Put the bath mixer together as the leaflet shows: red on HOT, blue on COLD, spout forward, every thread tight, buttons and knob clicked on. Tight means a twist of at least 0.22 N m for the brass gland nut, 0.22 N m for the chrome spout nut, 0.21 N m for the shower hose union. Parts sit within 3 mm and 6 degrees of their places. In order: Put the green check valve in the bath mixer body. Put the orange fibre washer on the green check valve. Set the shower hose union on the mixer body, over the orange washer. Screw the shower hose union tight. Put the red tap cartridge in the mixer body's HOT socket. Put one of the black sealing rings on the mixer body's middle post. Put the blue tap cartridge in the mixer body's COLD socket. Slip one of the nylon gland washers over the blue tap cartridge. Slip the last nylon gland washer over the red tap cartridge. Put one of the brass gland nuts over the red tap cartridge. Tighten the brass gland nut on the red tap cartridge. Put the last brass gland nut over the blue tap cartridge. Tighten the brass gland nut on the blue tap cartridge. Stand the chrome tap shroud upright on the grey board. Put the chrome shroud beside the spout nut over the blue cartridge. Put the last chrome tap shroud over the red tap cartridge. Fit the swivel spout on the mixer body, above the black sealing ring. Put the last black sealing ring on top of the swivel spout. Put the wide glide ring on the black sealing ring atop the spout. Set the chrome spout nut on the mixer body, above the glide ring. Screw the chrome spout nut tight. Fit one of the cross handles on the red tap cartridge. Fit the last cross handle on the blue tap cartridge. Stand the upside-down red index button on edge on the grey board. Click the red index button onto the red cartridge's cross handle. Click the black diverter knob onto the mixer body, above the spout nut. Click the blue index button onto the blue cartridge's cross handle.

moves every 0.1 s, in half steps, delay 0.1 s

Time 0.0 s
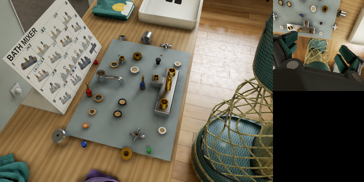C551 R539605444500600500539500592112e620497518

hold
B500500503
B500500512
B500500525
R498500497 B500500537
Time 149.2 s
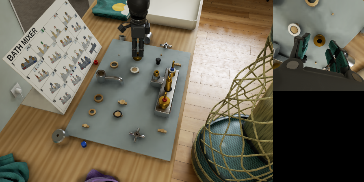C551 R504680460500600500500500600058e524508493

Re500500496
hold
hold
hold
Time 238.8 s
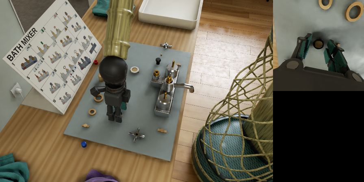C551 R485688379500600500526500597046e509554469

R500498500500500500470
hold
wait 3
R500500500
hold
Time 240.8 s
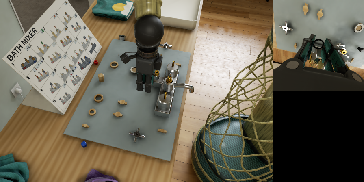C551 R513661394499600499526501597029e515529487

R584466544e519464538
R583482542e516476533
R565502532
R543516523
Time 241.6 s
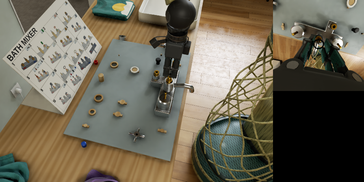C551 R535657406500600500526500597029e519521496

R502518499502500499500
R501538497502500496500
R499544498e485534484
R500540500e487532491
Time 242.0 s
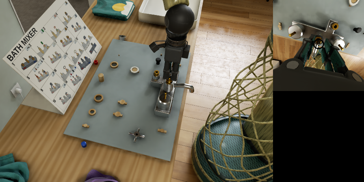C551 R535662406502600501526498597029e518524493

R501522502
hold
R502498499
hold
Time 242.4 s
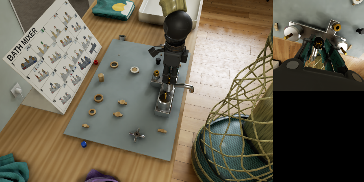C551 R535666406502600501526499597029e516528492

hold
R500504500
R500508500
R501510497
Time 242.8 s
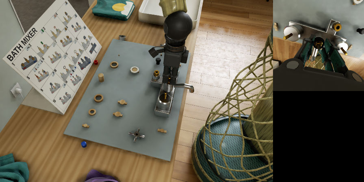C551 R535667406502600501526499597029e516528492

R501510497
R500510500
R500510500
R500510500
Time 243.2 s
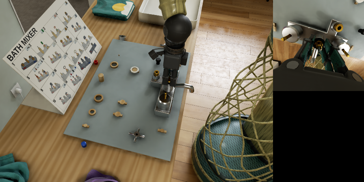C551 R535669406502600501526499597029e515529491

R501514502
R500500500500500500500
hold
hold
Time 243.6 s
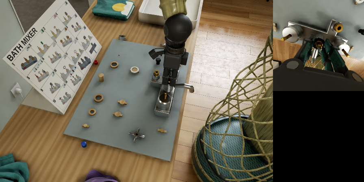C551 R535669406501600500526499597029e516529491

hold
hold
hold
R502500499502500499511
hold
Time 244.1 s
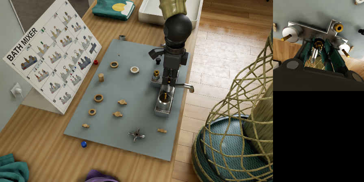C551 R535669406501600500526499597029e516529491

hold
R500500500
hold
hold
R500484500
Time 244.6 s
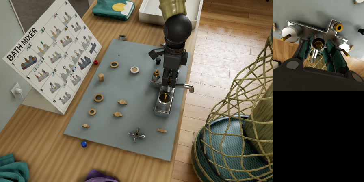C551 R535669406502600501526498597041e515529490

R500464500
R502448499e515466519
R499440503500500500513e518464529
R478448521e522468545
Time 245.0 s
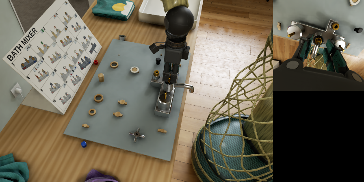C551 R535661406501600501526499597041e517524493

R456464542e523480563
R439496557500500500500e518504569
R434526563e511520562
R437546561e504532552
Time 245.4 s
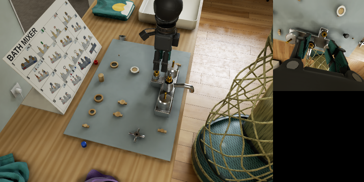C551 R525656416501600501526499597054e522521505

R441554556499500503500e502538544
R443560555e499540536
R444562554e498540527
R448566552e496542519
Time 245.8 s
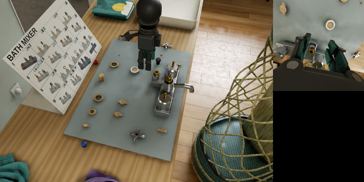C551 R512668428501600500525500597054e522529516

R453564546e496542519
R463550535
R476534525
R489516512
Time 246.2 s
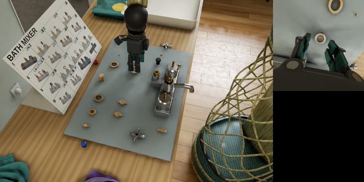C551 R502681437501600500526500597054e522537520

R497504502
hold
hold
R502512499
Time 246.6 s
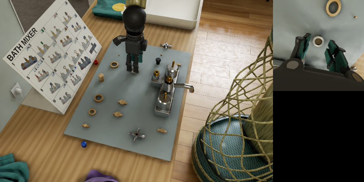C551 R501682438500600500526500597054e521539520

R502526499
R501530497
R499524498
R500512500
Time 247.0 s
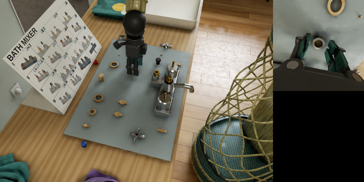C551 R501687438500600500526500597054e520541518

hold
R502500499
R502500499500500500460
R502500499500500500460e502506506
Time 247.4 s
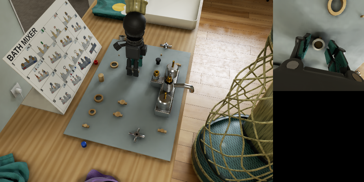C551 R501688438500600500526500597054e519542517

R500500500500500500460
R500500500500500500460
hold
hold
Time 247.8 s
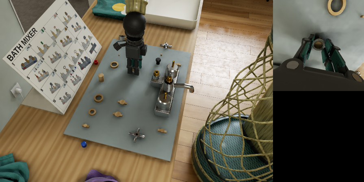C551 R501688438500600500526500597032e520543518

hold
hold
R502490499
R503478498
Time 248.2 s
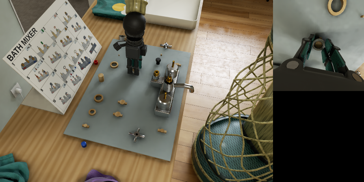C551 R501688438500600500526500597032e520543518

R509468492
R515462483
R525446472e507468500
R535432466500500500500e511462502
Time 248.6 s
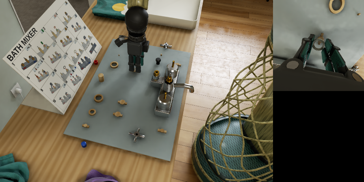C551 R504681436500600500526500597032e521538518

R541424460e511454495
R544426458e509452485
R549430450e506454480
R553438445e502460470
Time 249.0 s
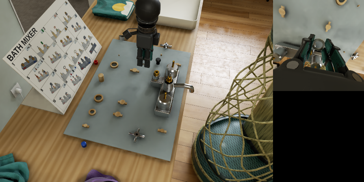C551 R513665427499600500526501597032e523528517

R558450442e498466459
R563462439e492472450
R563480439e487482442
R561498440e483494435
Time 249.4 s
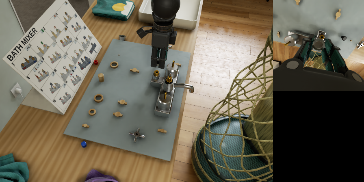C551 R526654415499600500526500597032e523520508

R548514453e483506442
R528520470e485512462
R514514489
hold
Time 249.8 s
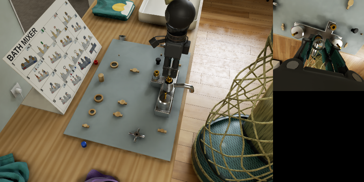C551 R535657406500600500526500597032e519521496

hold
hold
R501518497
R500538500
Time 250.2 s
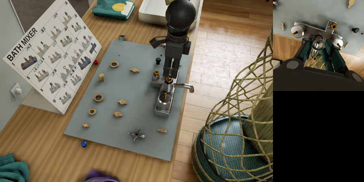C551 R535658406500600500526500597032e519521496

R500544500
R500540500e489528486
R500522500501500502500e493520493
hold
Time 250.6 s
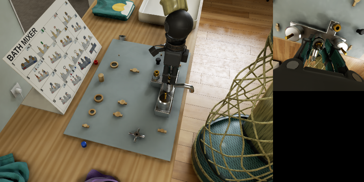C551 R535667406500600500526500597032e517526492

hold
R502500499
R500504500
R500508500
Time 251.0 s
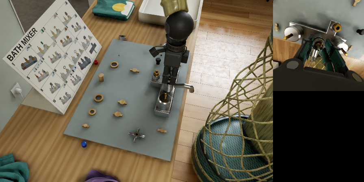C551 R535667406500600500526500597032e516527491

R502510499
R502512499
R500512500
R500500500
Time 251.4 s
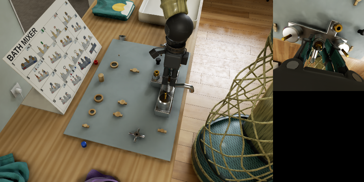C551 R535669406499600501526500597032e516528491

hold
hold
hold
hold
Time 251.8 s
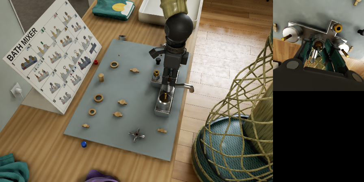C551 R535669406500600500526500597032e516528491

hold
R502500499500500500513
hold
hold
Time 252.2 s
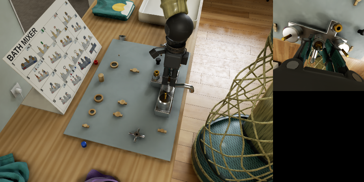C551 R535669406499600501526500597042e516528490

R499498498
hold
hold
R500498500
R500484500
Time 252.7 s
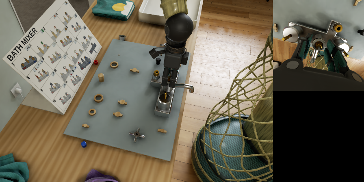C551 R535669406499600500526500597046e516528490

R502468499
R502452499e513470518
R499444506499500498506e519468533
R485446528e526468559
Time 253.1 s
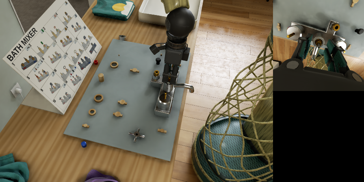C551 R535662406499600500526500597046e518524493

R471458556496500500500e533478586
R462476578492500503500e538494613
R457496589489500502500e542512623
R455510593489500502500e545524623
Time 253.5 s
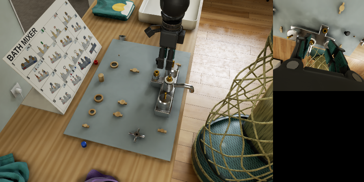C551 R530653417499600497525504597052e525519511

R455518593492500503500e546528613
R453522591492500503500e548534607
R453522591490500504500e555536605
R455522593490500504500e559538600
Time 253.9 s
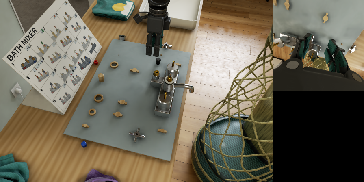C551 R519656437498599489525512596052e535525537

R455522590492500503500e558540589
R453522591492500503500e562542586
R455520590492500503500e563544581
R455520590490502504500
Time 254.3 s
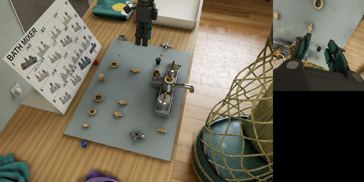C551 R509661457496598481525519595052e548535558

R455522590490502504500
R455522590492500503500e562548560
R455522590492500503500
R455524590490500504500
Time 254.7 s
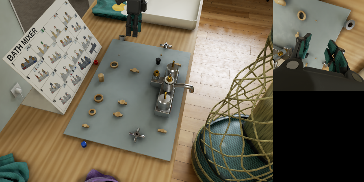C551 R499666477494596474525527593052e562545573

R457530586490500504500
R463544576490500504500
R469556563492500503500
R480556539495502503500
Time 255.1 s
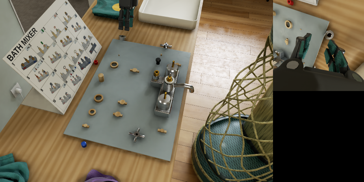C551 R489674496492594466524535591052e570554581

R491546515497502502500
R498524504
hold
R502498496
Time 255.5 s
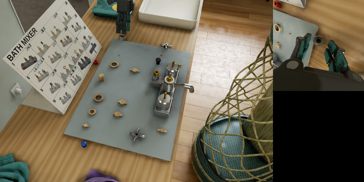C551 R486684502492592463524538589052e568557579

hold
hold
hold
R498514494501500502500e489506493
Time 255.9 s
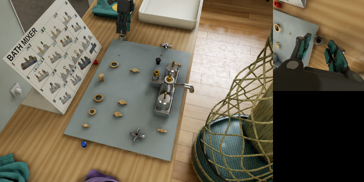C551 R486683501491593463524538589052e568557579

R497526488502500503500
R496530486
R497524488
R500512493
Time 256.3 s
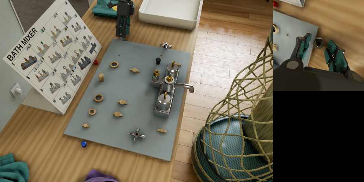C551 R485688499490593464523537590052e564557577

hold
hold
R502500499500500500460
R502500499500500500460
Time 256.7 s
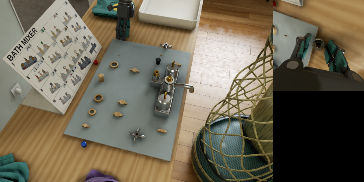C551 R485690499490593464523538590052e562557575

R502498499500500500460
R500498500500500500464
hold
R501498497
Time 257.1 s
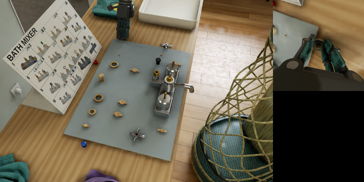C551 R485690499490593464524538590031e562557575

hold
hold
hold
hold
R501484502
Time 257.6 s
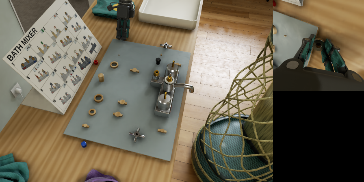C551 R485690499490593464523538590031e562557575

R504468502
R514460484503498501500
R522460460504496500500e502484499
R532460435507490500500e483474485
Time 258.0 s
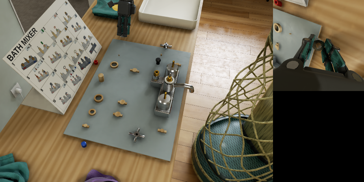C551 R487684497490593465523537590031e565556577

R539462419510486501500e472462475
R543460411512486500500e459454462
R548464411511486498500e456456457
R547464409511486498500e453454452
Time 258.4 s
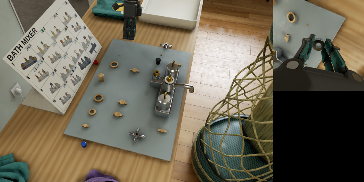C551 R496676480493595471514530594031e560548572

R546466412511486498500e450456447
R544464413509486499500e450454439
R545466415509486499500e449452435
R544466413509486499500e449456426
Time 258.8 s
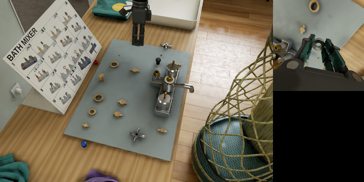C551 R506669461496597478504522597031e549537560

R545464410509486499500e449454419
R546464412512486500500e451458419
R546464412512486500500
R545466415509486499500
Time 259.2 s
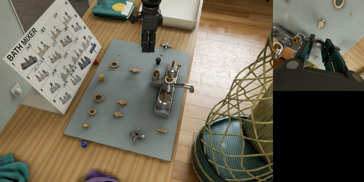C551 R516661442498599486493514599031e538527542

R544466413509486499500
R546466412511484498500e464464398
R546470412511484498500e467472395
R546484412509486499500e467478391
